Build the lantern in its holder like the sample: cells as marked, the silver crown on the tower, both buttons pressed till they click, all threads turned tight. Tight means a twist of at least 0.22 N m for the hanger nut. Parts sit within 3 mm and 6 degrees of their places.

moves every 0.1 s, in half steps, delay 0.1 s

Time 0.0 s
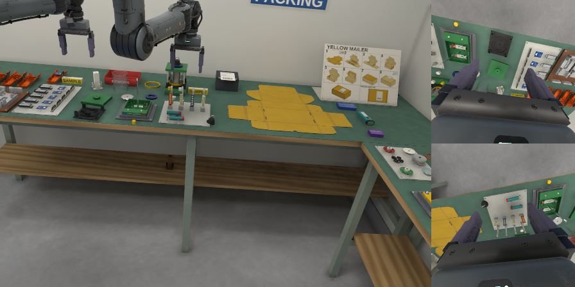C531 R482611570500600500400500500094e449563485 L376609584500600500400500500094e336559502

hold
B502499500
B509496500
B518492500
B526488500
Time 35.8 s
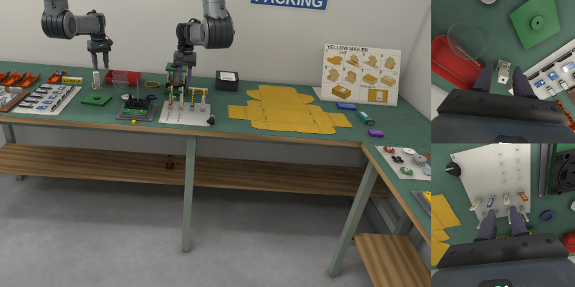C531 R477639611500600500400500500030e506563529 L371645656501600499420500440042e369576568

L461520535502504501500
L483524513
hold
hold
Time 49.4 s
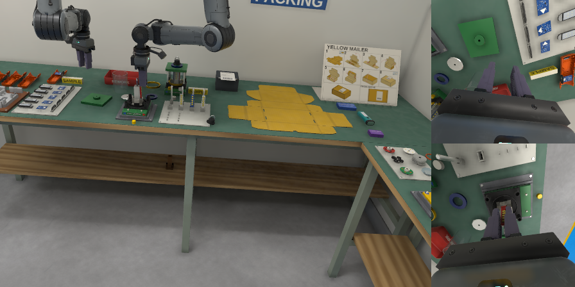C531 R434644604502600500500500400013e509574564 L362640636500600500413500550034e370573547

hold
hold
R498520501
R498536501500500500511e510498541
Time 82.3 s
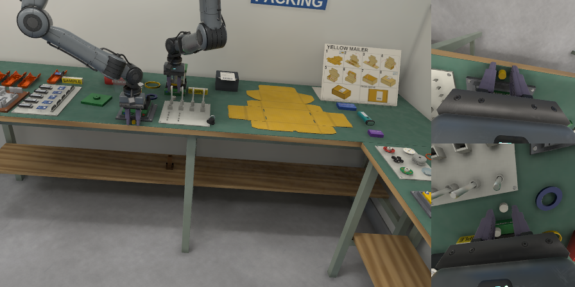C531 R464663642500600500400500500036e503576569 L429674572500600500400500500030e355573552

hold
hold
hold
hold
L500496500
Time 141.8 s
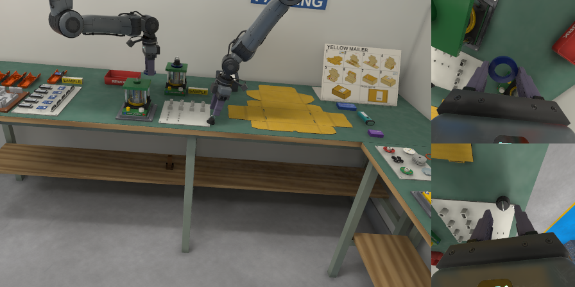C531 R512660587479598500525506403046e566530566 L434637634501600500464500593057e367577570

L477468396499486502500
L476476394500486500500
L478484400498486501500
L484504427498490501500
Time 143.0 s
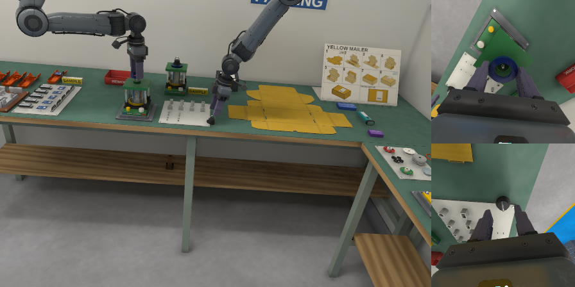C531 R512661586479598500525505403046e565532566 L428634604500600500450500587057e348574561

R487550500 L499532498
R491540499 L500530500499500498500
R496522499 L500518500
R500506500500500500460 L500504500500500500511
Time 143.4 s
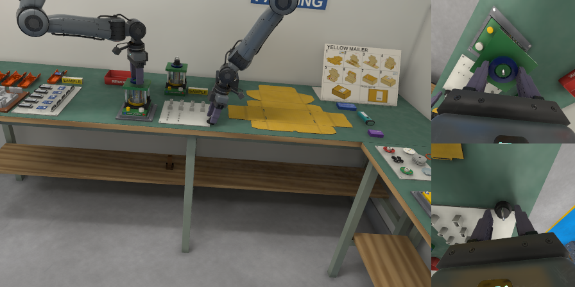C531 R510671586478597500525506403046e561539565 L427640604500600500450500587057e348574561

R500500500500500500460
R500500500500500500460
hold
hold
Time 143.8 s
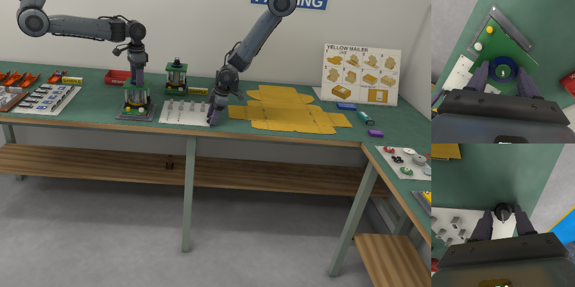C531 R510671586478597500525506403043e561539565 L427640604500600500450500587058e348574561

R500500500500500500464
hold
hold
R500494500500498500500 L500496500
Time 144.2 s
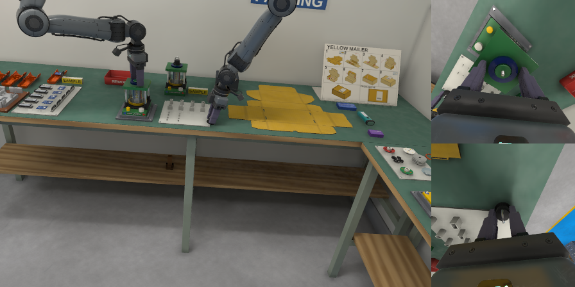C531 R510671586478597500525506403027e561539565 L427640604500600500450500587068e348574561

R498472501504492501500 L496474499
R491450505511482501500 L486456496
R462448512522458504500 L451472484
R429454520537432503500 L415500474
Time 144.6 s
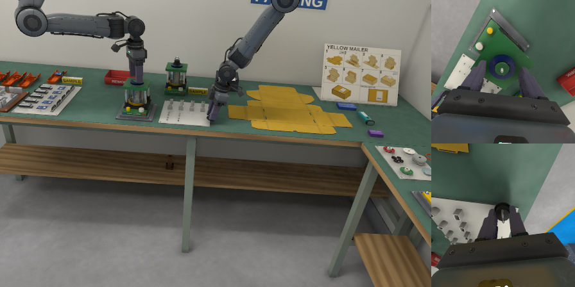C531 R508664587477597504537512408027e564533565 L425634603501600500450500587068e344572558

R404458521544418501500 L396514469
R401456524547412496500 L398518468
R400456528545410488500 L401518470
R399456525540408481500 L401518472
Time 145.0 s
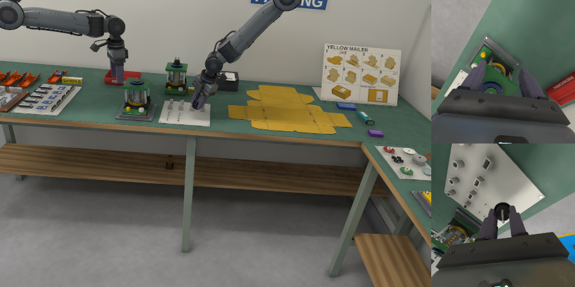C531 R487654592471594518583534455027e562537565 L403637596500600500450500587068e329562542

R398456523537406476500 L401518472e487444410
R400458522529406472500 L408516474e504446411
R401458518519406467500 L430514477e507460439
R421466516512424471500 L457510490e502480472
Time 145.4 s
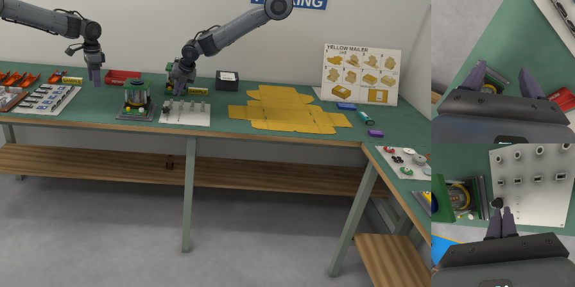C531 R465644597474594521594519529000e554548571 L382641590500600500450500587068e329551524

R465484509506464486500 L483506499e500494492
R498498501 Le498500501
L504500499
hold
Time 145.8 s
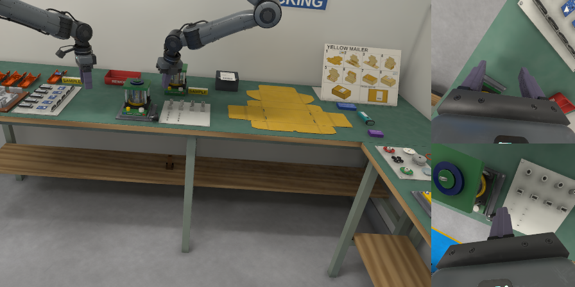C531 R458641599479596519585508553000e551551574 L378642589500600500450500587068e329550523

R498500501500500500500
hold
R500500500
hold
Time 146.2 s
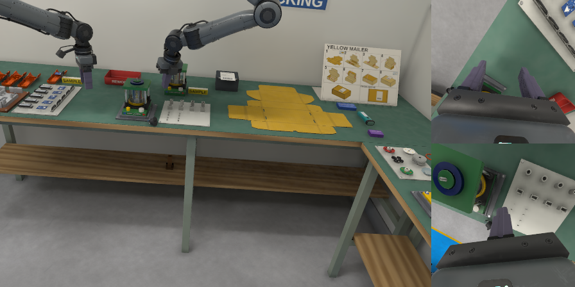C531 R457641599479596519585508553000e551552574 L378642589500600500450500587068e329550523

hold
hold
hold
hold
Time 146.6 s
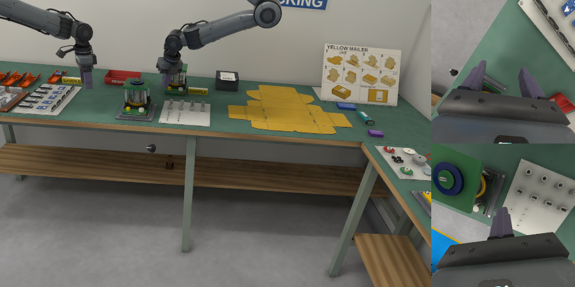C531 R457641599479596519585508553000e551552574 L378642589500600500450500587068e329550523

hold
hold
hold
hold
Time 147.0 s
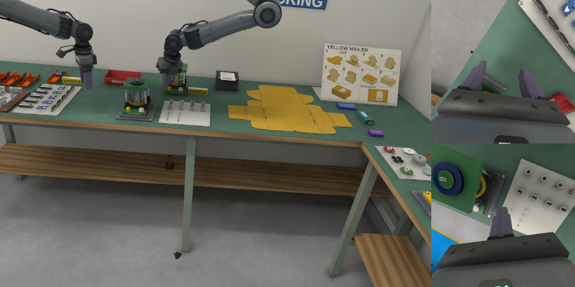C531 R457641599479596519585508553000e551552574 L378642589500600500450500587068e329550523

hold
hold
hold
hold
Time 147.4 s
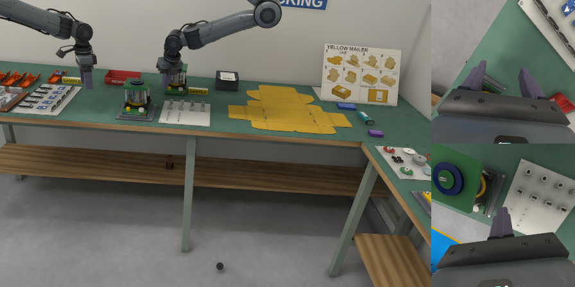C531 R457641599479596519585508553000e551552574 L378642589500600500450500587068e329550523

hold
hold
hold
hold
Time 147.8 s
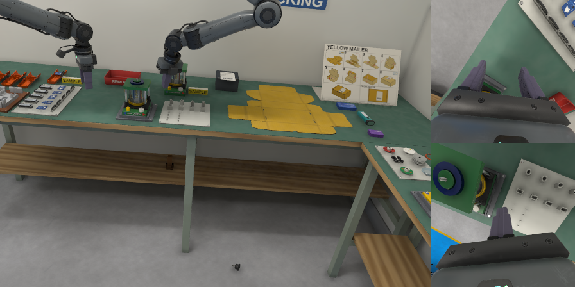C531 R457641599479596519585508553000e551552574 L378642589500600500450500587068e329550523

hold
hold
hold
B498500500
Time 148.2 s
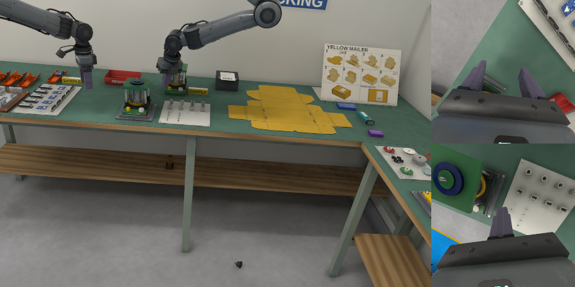C531 R457641599479596519585508553000e551552574 L378642589500600500450500587068e329550523

B492500500
B482500500
B472500500
B463500501
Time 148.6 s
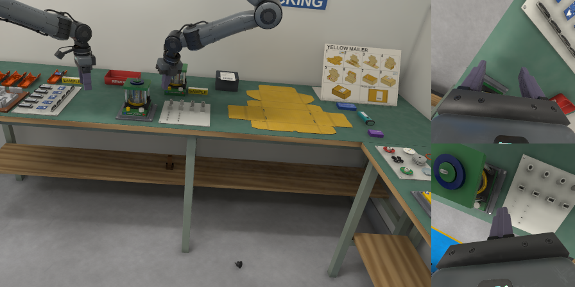C531 R457641592479596519585508553000e551552566 L378642582500600500450500587068e329550516

B456500501
B449500501
B443500501
B438500501
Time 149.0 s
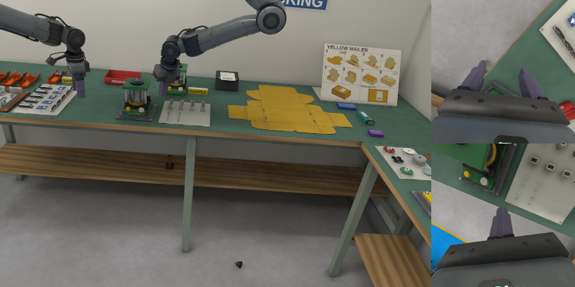C531 R457641570479596519585508553000e551552545 L378642560500600500450500586068e329550493

B435500500
B434500500
B434500501
B435500501
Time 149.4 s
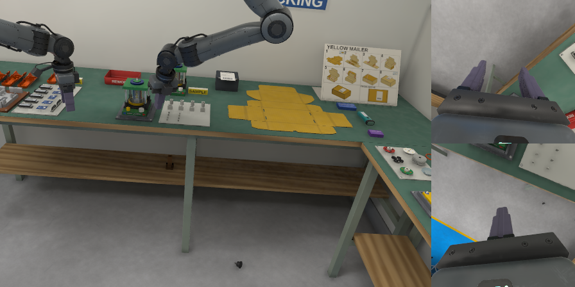C531 R457641540479596519584508553000e551552515 L378642530500600500450500586068e329550463

B439500501
B443500501
B448500501
B455500501
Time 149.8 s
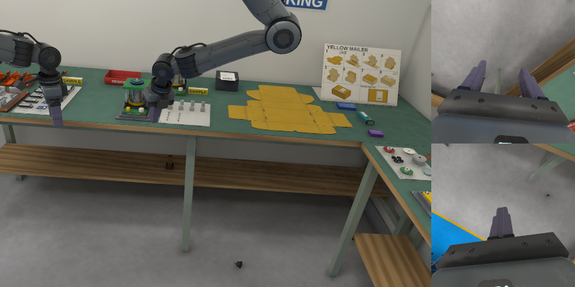C531 R457641514479596519584508553000e551552490 L378642503500600500449500586068e329550437

B463500500
B472500500
B481500500
B490500500
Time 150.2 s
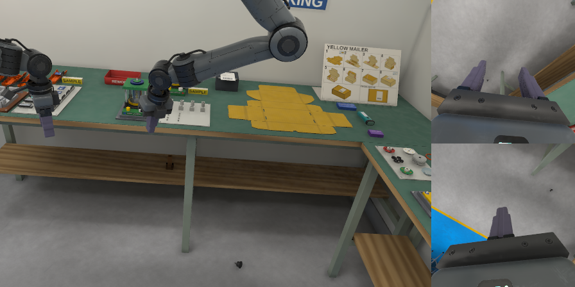C531 R457641500479596519584508553000e551552476 L378642490500600500449500586068e329550424

hold
hold
hold
hold
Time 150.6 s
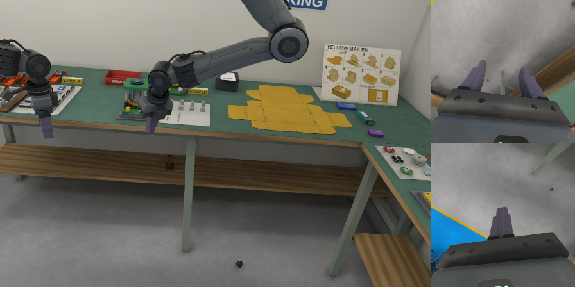C531 R457641500479596519584508553000e551552476 L378642490500600500449500586068e329550423

hold
R500502500 L500502500
R500506500e500506500 L500506500e500506500
R500512500e500514500 L500512500e500514500
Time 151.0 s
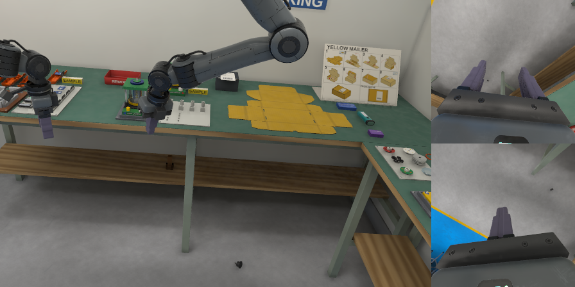C531 R457641500479596519584508553000e551552476 L378643489500600500449500586068e329550423

R500520500e500520500 L500520500e500520500
R500526500e500526500 L500526500e500526500
R500532500e500532500 L500532500e500532500
R500536500e500536500 L500536500e500536500
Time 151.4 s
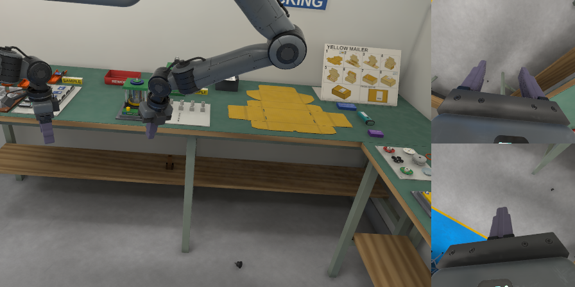C531 R457647500479596519584508553000e550558476 L378648489500600500449500586068e329556423

R500542500e500540500 L500542500e501540502
R500548500e498542501 L500548500e499542502
R500548500e498542501 L500548500e499542502
R500544500e500540500 L500544500e500540500
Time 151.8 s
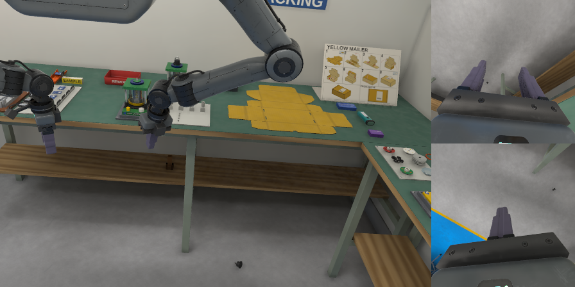C531 R457658500479596519584508553000e550567476 L378659490500600500449500586068e329566424

R500538500e500538500 L500538500e500538500
R500536500e500538500 L500536500e500538500
R500534500e502538499 L500534500e499538498
R500540500e500540500 L500540500e500540500
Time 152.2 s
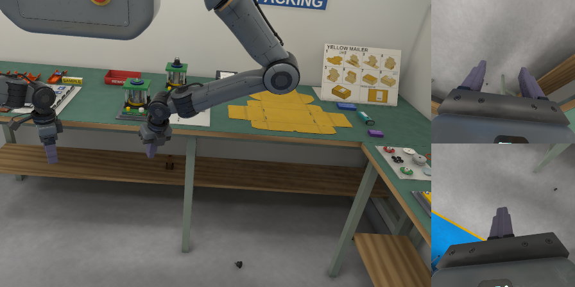C531 R457666500479596519584508553000e550576476 L378667490500600500449500586068e329574424

R502540499e500540500 L500540500e500540500
R500540500e500540500 L500540500e500540500
R500538500e500540500 L500538500e499538498
R500540500e500540500 L500540500e500540500
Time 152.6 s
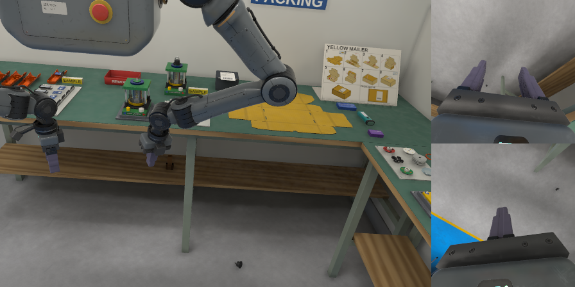C531 R457675500479596519584508553000e550585476 L378677490500600500449500586068e329583424

R500538500e500540500 L500538500e500540500
R500542500e500540500 L502542499e500540500
R500542500e500540500 L500542500e500540500
R500538500e500540500 L500538500e500540500
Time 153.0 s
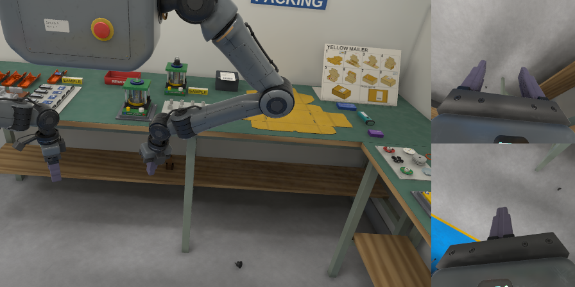C531 R457685500479596519584508553000e550594476 L378686489500600500449500586068e329592424

R500536500e502540499 L500536500e499540498
R500542500e500542500 L500542500e500542500
R500542500e500542500 L500542500e500540500
R500538500e500540500 L500538500e500540500
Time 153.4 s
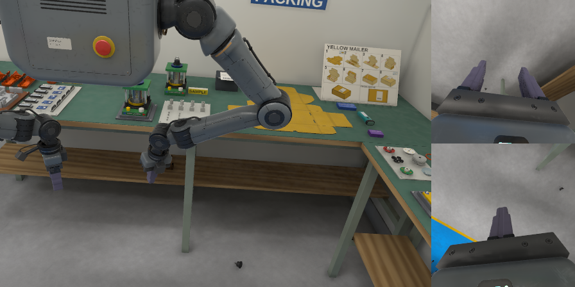C531 R457694500479596519584508553000e550603476 L378695490500600500449500586068e329602424

R500540500e500540500 L500540500e500540500
R500542500e500540500 L500542500e500540500
R500538500e500540500 L500538500e500538500
R500540500e500540500 L500540500e500540500
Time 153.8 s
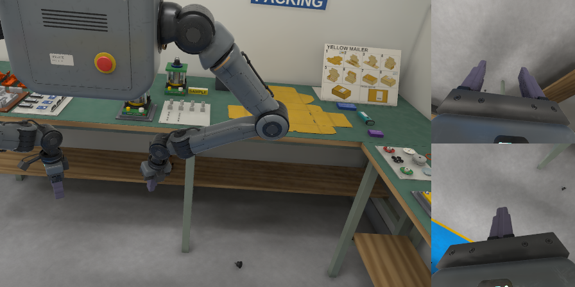C531 R457702500479596519584508553000e550612476 L378704490500600500449500586068e329611424

R500540500e500540500 L500540500e500540500
R500540500e500540500 L500540500e500540500
R500538500e500540500 L500538500e499540498
R500538500e500540500 L500538500e499540498
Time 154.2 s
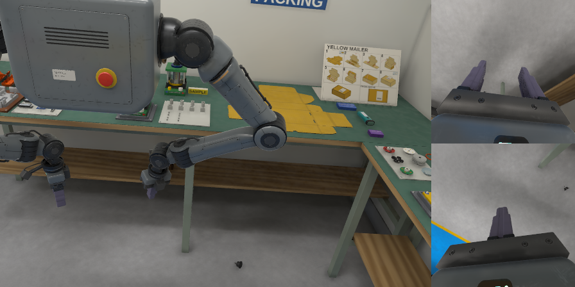C531 R457711500479596519584508553000e550621476 L378713490500600500449500586068e329620424

R500540500e500540500 L500540500e500540500
R500540500e500540500 L500540500e500540500
R500542500e500540500 L500542500e500540500
R500540500e500540500 L500540500e500540500
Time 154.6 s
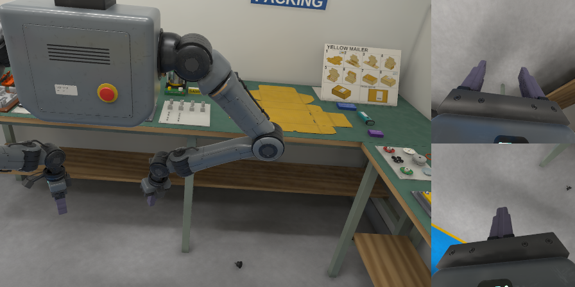C531 R457721500479596519584508553000e550630476 L378722490500600500449500586068e329629424

R500538500e500540500 L500538500e500540500
R500540500e500540500 L500540500e500540500
R500542500e500540500 L500540500e500540500
R500540500e500540500 L500540500e500540500
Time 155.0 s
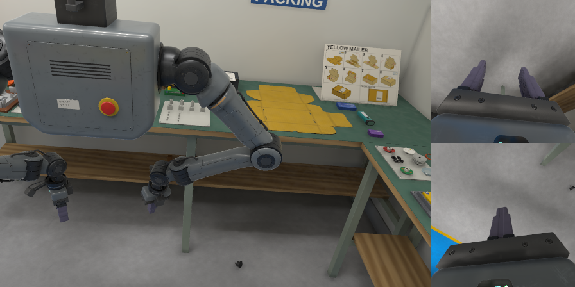C531 R457730500479596519584508553000e550639476 L378731489500600500449500586068e329638424

R500540500e500540500 L500540500e500540500
R500536500e502538499 L500538500e499538498
R500532500e502536499 L500532500e501536496
R500526500e504534501 L500526500e501534496
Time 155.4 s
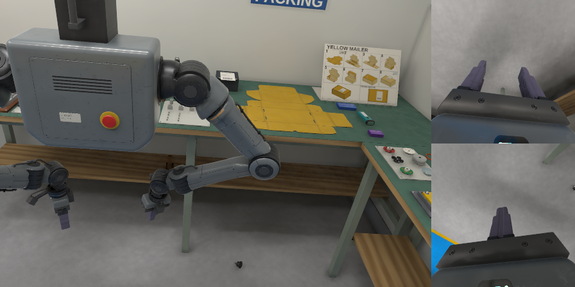C531 R457738500479596519584508553000e550648475 L378739490500600500449500586068e329646423

R500520500e502524501 L500520500e499524498
R500512500e500514500 L500512500e500514500
R500506500 L500506500e500506500
hold
